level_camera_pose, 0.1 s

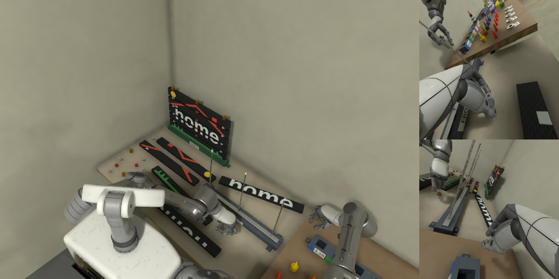R 500 1133 710, -21 97 12, -49 -21 84, 4, tips 16 36 135, 17 65 136, 7 47 80, -11 43 71. L 123 1232 717, -1 100 1, -97 -1 26, 4, tips 17 -36 122, 19 -66 123, 7 -48 70, -11 -46 61. Base. Camera 1270, 3 68 74, 100 -4 0
R625783428479597512451479584004t500500500i500500500m500500500r500500500 L531808429499600501403499526004t500500500i500500500m500500500r500500500 B500500500

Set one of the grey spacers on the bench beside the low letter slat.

Ri500500499m500500501 L538809423500600500409499541000t500496499i501505498
